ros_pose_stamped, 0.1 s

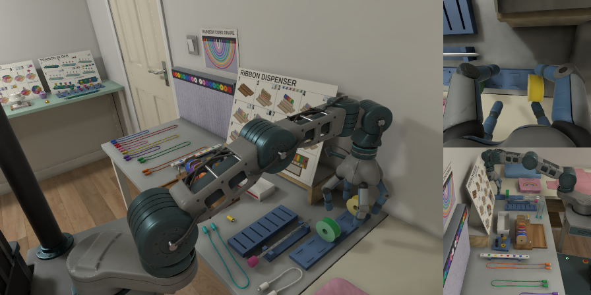R 700 -100 57, -10 -2 -99, 83 -55 -7, 97, tips 0 -58 157, 58 0 157, 0 58 157, -58 0 157. Base. Camera 157 -544 605, 33 82 -46, 91 -41 -9
pose: {position: {x: 0.6996, y: -0.1003, z: 0.0572}, orientation: {x: -0.880, y: -0.472, z: 0.050, w: 0.013}}
gripper: {position: 0.0974}
thumb: {thumb_x: 0.0000, thumb_y: -0.0583, thumb_z: 0.1574}
index: {index_x: 0.0584, index_y: 0.0000, index_z: 0.1574}
middle: {middle_x: 0.0000, middle_y: 0.0582, middle_z: 0.1573}
ring: {ring_x: -0.0584, ring_y: 0.0000, ring_z: 0.1573}
base: {forward: 0.0000, left: 0.0000, turn_left: 0.000}

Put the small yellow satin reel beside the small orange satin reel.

pose: {position: {x: 0.6997, y: -0.0996, z: 0.0572}, orientation: {x: -0.879, y: -0.473, z: 0.049, w: 0.014}}
gripper: {position: 0.0912}
thumb: {thumb_x: 0.0000, thumb_y: -0.0523, thumb_z: 0.1574}
index: {index_x: 0.0524, index_y: 0.0000, index_z: 0.1574}
middle: {middle_x: 0.0000, middle_y: 0.0522, middle_z: 0.1573}
ring: {ring_x: -0.0524, ring_y: 0.0000, ring_z: 0.1573}
base: {forward: 0.0001, left: 0.0000, turn_left: 0.000}
